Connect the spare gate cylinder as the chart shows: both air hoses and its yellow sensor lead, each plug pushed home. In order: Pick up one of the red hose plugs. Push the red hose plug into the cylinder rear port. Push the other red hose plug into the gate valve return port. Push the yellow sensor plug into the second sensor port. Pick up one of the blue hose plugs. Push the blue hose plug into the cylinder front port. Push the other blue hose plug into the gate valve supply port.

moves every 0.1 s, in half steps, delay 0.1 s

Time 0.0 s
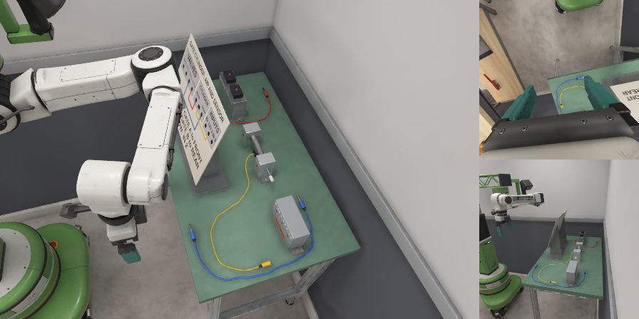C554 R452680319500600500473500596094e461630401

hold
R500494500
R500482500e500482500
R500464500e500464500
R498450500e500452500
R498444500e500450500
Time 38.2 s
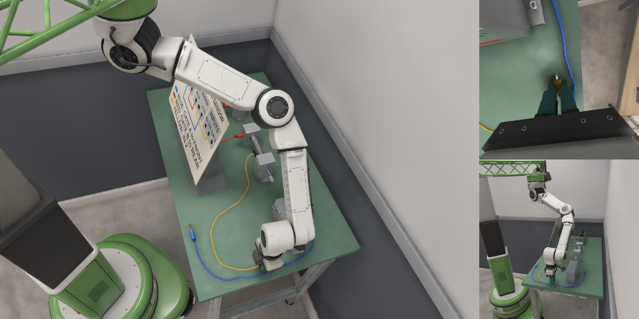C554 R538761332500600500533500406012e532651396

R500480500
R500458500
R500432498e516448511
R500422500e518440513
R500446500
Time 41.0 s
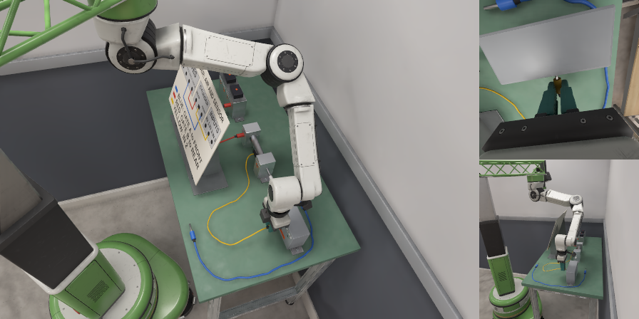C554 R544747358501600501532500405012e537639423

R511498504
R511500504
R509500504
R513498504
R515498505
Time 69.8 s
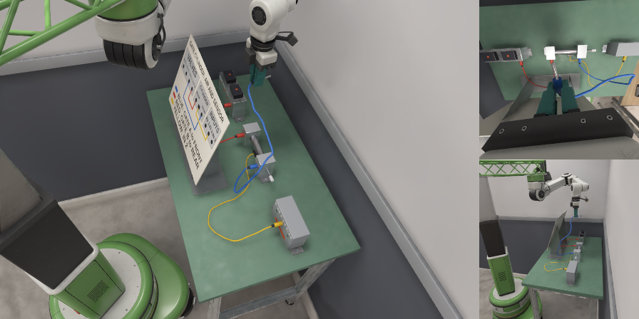C554 R525671443499600500545500410014e470596502

hold
hold
hold
Re503524505
Re504554513
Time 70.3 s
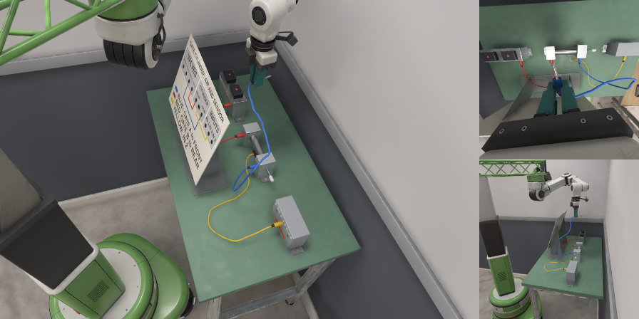C554 R525671443499600500545500410014e470596502

Re506568513
Re506572511
Re509574508
Re509578506
Re512578500
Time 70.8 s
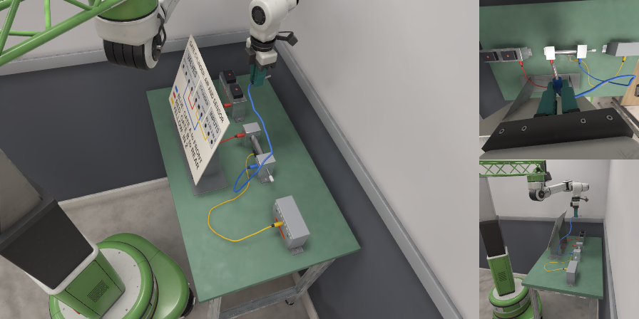C554 R525671443499600499545500410014e471613506

Re513574496
Re511572496
R494500511502502500500
R484502532502502502500e466500510
R474500558499504504500e428454520
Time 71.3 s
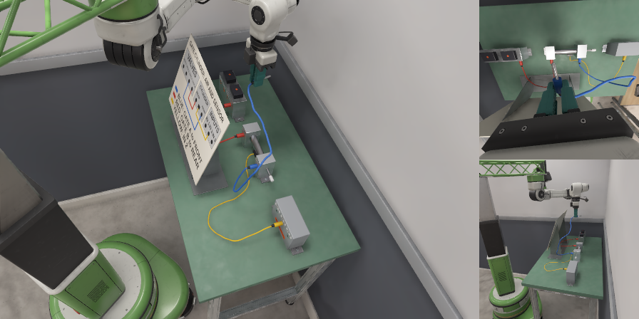C554 R525672444499600500544500410014e473630506

R464502579497504506500e401440523
R457500596497504508500e391460518
R451502605497506508500e391488509
R450500611497506508500e402514503
R450502611499506508500e415546497
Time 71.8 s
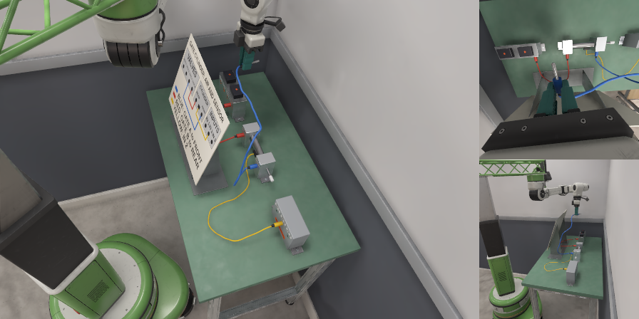C554 R515672465494600498540500409014e449621510

R449508609499506508500e430554492
R447518606499506508500e435546489
R449542593499506508500e441530488
R457574570499506504500e443516488
R466600541e455514488
